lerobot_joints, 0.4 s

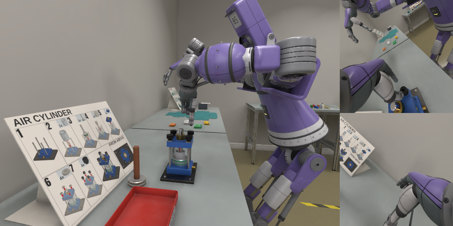R joints 125 37 -71 114 -110 100 -108, 496 -80 339, 0 0 -100, 100 0 0, 96, tips 15 -12 123, 21 106 124, 4 106 125, -13 107 122. L joints 133 70 -110 100 130 -71 -70, 441 257 199, 0 0 -100, 3 100 0, 16, tips 16 -25 124, 15 -69 125, 6 -43 72, -10 -41 64. Torso joints 437. Base. Camera 505 1025 350, 2 -99 -16, -100 -2 0
{"right_j1.pos": 124.7, "right_j2.pos": 37.0, "right_j3.pos": -71.1, "right_j4.pos": 114.2, "right_j5.pos": -109.5, "right_j6.pos": 99.9, "right_j7.pos": -108.2, "right_grip.pos": 100, "right_thumb_x.pos": 14.9, "right_thumb_y.pos": -12.0, "right_thumb_z.pos": 123.1, "right_index_x.pos": 21.1, "right_index_y.pos": 105.7, "right_index_z.pos": 124.2, "right_middle_x.pos": 3.9, "right_middle_y.pos": 106.3, "right_middle_z.pos": 125.3, "right_ring_x.pos": -12.6, "right_ring_y.pos": 106.7, "right_ring_z.pos": 121.6, "left_j1.pos": 132.8, "left_j2.pos": 69.6, "left_j3.pos": -109.6, "left_j4.pos": 99.9, "left_j5.pos": 130.0, "left_j6.pos": -70.5, "left_j7.pos": -70.2, "left_grip.pos": 17, "left_thumb_x.pos": 15.9, "left_thumb_y.pos": -24.8, "left_thumb_z.pos": 124.0, "left_index_x.pos": 15.1, "left_index_y.pos": -69.2, "left_index_z.pos": 125.1, "left_middle_x.pos": 6.1, "left_middle_y.pos": -43.2, "left_middle_z.pos": 72.0, "left_ring_x.pos": -10.3, "left_ring_y.pos": -40.6, "left_ring_z.pos": 64.5, "t1.pos": 436.5, "forward.pos": 0.0, "left.pos": 0.0, "turn_left.pos": 0.0}

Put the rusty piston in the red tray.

{"right_j1.pos": 124.7, "right_j2.pos": 37.0, "right_j3.pos": -71.1, "right_j4.pos": 114.2, "right_j5.pos": -109.6, "right_j6.pos": 99.9, "right_j7.pos": -108.2, "right_grip.pos": 100, "right_thumb_x.pos": 14.9, "right_thumb_y.pos": -12.0, "right_thumb_z.pos": 123.1, "right_index_x.pos": 21.1, "right_index_y.pos": 105.6, "right_index_z.pos": 124.3, "right_middle_x.pos": 3.9, "right_middle_y.pos": 106.3, "right_middle_z.pos": 125.3, "right_ring_x.pos": -12.6, "right_ring_y.pos": 106.7, "right_ring_z.pos": 121.6, "left_j1.pos": 133.0, "left_j2.pos": 69.6, "left_j3.pos": -109.2, "left_j4.pos": 99.7, "left_j5.pos": 130.1, "left_j6.pos": -71.0, "left_j7.pos": -69.8, "left_grip.pos": 17, "left_thumb_x.pos": 15.6, "left_thumb_y.pos": -24.6, "left_thumb_z.pos": 124.0, "left_index_x.pos": 15.0, "left_index_y.pos": -68.4, "left_index_z.pos": 125.1, "left_middle_x.pos": 6.1, "left_middle_y.pos": -43.2, "left_middle_z.pos": 74.0, "left_ring_x.pos": -10.3, "left_ring_y.pos": -40.5, "left_ring_z.pos": 65.9, "t1.pos": 436.5, "forward.pos": -0.1, "left.pos": 0.1, "turn_left.pos": 0.0}
